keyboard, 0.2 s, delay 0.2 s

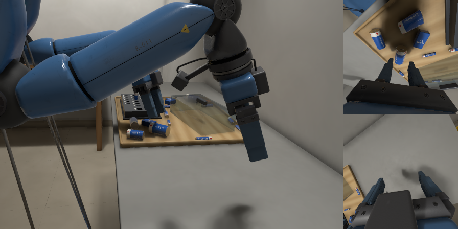R 152 183 446, 41 91 8, -7 12 -99, 94. L -29 264 797, 36 92 -16, 44 -1 90, 41. Base. Camera 1121, 2 32 95, 100 -7 0

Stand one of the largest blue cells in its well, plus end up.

-
